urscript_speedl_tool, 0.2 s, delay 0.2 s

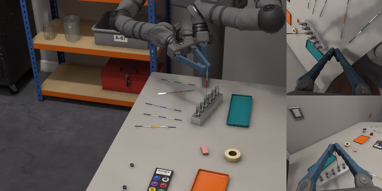R 191 840 1486, 59 17 -79, -80 0 -60, 3. L 208 964 1665, 5 84 -54, -8 55 83, 0. Camera 1884, -2 54 84, 100 4 0

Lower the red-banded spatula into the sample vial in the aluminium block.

speedl(in_tool([-0.074, 0.000, 0.013, 0.00, 0.00, 0.00]), a=5) # right
rq_move(255) # right
speedl(in_tool([0.000, 0.000, 0.000, 0.00, 0.00, 0.00]), a=5) # left
rq_move(254) # left
